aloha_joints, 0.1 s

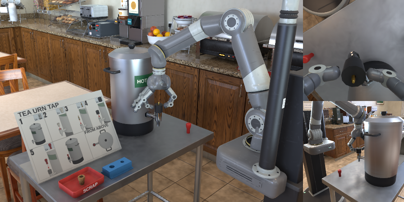R joints 0 19 14 101 -25 71 -68, 572 108 176, 0 0 -100, 44 90 0, 46, tips 0 -36 158, 30 120 160, 0 34 160, -30 122 160. Torso joints 674. Camera -553 1044 759, 73 -58 -35, -62 -78 0
[-0.007, 0.338, 0.240, 1.757, -0.432, 1.248, -1.184, 0.31, 0.000, -0.036, 0.158, 0.030, 0.120, 0.160, 0.000, 0.034, 0.160, -0.030, 0.122, 0.160, 0.674]

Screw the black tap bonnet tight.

[0.042, 0.344, 0.302, 1.756, -0.460, 1.251, -1.538, 0.31, 0.000, -0.036, 0.158, 0.030, 0.124, 0.157, 0.000, 0.033, 0.160, -0.030, 0.123, 0.159, 0.674]
